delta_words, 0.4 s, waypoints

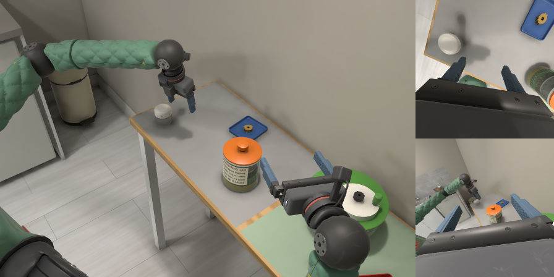R 174 603 576, -24 8 97, 97 7 23, 110. L -83 830 1055, 13 98 16, 79 0 -61, 80. Base. Camera 1837, 0 68 73, 100 0 0

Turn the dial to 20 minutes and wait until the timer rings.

R right 1 down 1 L left 77 down 43 away 83 tipnear 10 ccw 18 tipleft 6 B500500500
